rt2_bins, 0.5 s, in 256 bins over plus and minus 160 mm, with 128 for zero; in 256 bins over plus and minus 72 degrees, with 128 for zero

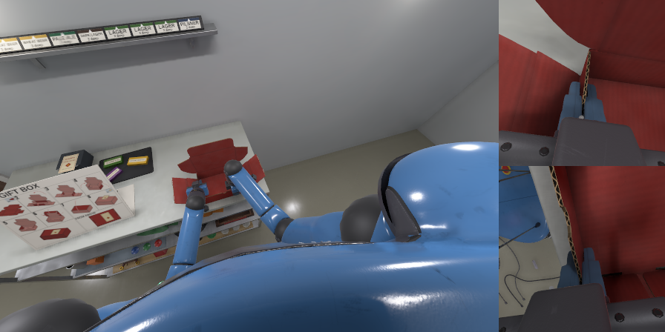R 450 -57 39, -2 2 -100, 100 1 -2, 7. L 554 121 43, 77 -1 -63, -1 -100 0, 7. Base. Head -17 58. Camera 95 -20 846, 51 -16 -85, -29 -96 0

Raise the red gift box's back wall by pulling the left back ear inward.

0 128 128 128 128 128 128 132 128 128 128 128 128 128 255 128 128 128 128 128
